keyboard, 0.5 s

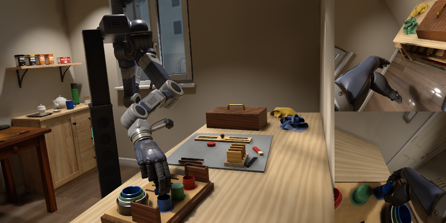R -46 343 722, 8 98 -20, 36 -22 -91, 32, tips 14 22 124, 24 70 125, 5 70 125, -10 42 56, -22 42 51. L -77 167 1906, 0 100 0, -84 0 -54, 96, tips 15 12 123, 21 -106 124, 4 -106 125, -13 -107 122, -28 -104 102. Base. Camera 432, -2 18 98, 100 9 0

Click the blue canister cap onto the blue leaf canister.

R> w1 x15
